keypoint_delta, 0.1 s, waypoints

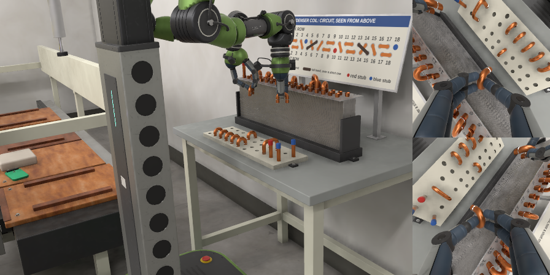R 233 309 1457, 11 85 51, 18 -53 83, 6, tips 0 -12 145, 12 12 146, -12 12 146. L 143 312 1635, 42 89 -16, -83 45 32, 6, tips 0 11 145, 12 -12 147, -12 -12 147. Base. Camera 522, -2 29 96, 100 7 0

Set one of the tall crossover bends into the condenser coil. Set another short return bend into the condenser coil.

R526463497526496499532502485t500508496i500494498m500492496 L519465492512496516504502528t500490496i500509496m500508497 B500500500
